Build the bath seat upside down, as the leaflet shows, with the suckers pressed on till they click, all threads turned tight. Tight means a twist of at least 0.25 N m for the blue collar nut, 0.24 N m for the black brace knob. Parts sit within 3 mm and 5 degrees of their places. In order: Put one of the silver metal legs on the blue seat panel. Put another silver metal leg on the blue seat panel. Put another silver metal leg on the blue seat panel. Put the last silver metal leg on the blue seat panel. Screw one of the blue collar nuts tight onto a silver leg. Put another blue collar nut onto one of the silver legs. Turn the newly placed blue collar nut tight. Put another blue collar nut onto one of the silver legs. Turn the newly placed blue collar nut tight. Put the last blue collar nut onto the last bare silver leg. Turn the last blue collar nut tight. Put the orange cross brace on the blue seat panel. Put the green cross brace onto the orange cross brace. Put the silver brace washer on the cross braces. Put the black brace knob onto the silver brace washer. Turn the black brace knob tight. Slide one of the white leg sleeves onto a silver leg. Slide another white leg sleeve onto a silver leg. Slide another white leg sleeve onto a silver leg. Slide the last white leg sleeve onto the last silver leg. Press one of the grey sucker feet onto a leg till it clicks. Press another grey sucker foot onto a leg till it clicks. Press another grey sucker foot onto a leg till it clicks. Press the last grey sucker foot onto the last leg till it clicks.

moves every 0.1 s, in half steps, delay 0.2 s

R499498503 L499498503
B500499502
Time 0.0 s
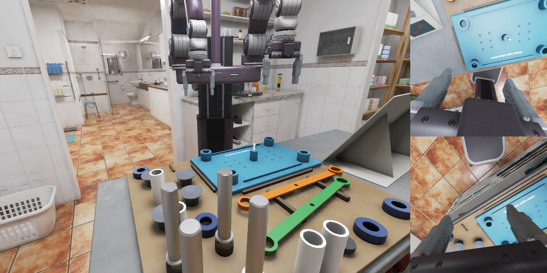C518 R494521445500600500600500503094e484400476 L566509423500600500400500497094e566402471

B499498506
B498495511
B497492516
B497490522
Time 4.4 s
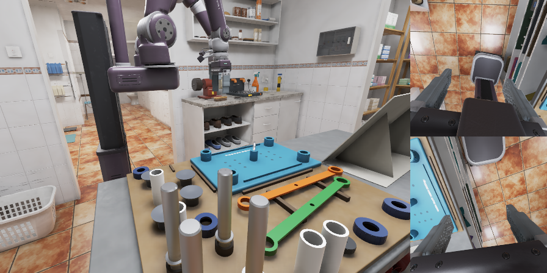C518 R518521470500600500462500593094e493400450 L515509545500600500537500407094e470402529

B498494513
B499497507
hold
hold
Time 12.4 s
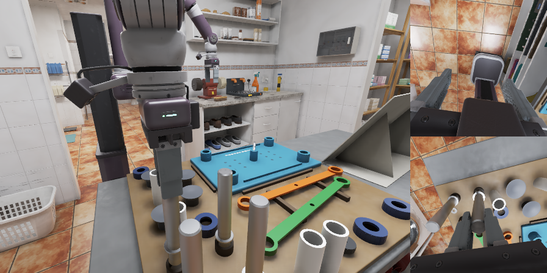C518 R486536307500600500463500593024e477431357 L510513546500600500542500409094e466407527

R520418544
R533442567
R543468584
R546488592
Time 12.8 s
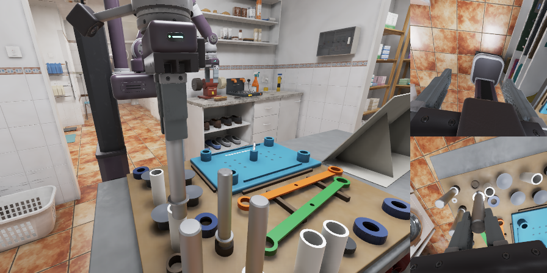C518 R489518314500600499463501593024e477418367 L510513546500600500542500409094e466407527

R547502594e524468542
R547512594
R546516592
R547516594
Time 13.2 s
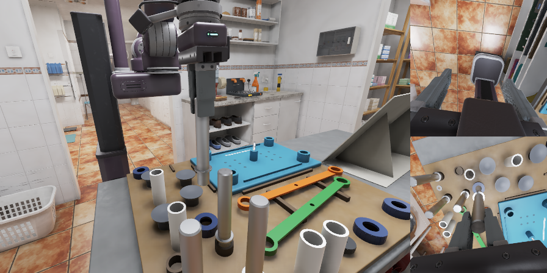C518 R500516333500600499462501593024e481409378 L510513546500600500542500409094e466406527

R545514594
R545516594
R543518591
R542518587
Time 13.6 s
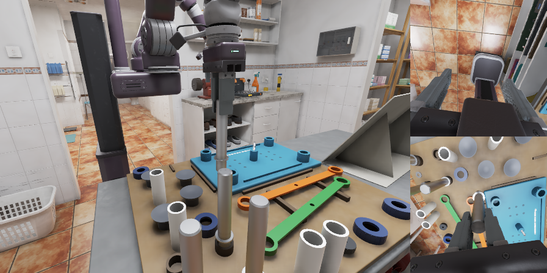C518 R510520352500600499462501593024e487406387 L510513546500600500542500409094e466406527

R534518571
R521522546
R509520524502500499500
hold
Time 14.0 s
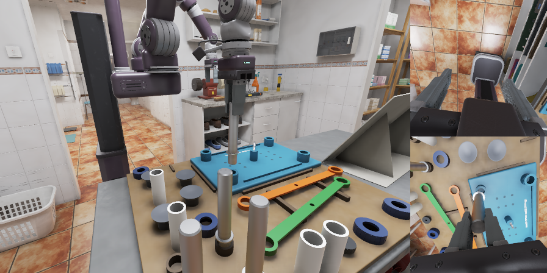C518 R519524369500600499462501593024e493406394 L511513546500600500542500409094e466406527

hold
hold
hold
hold
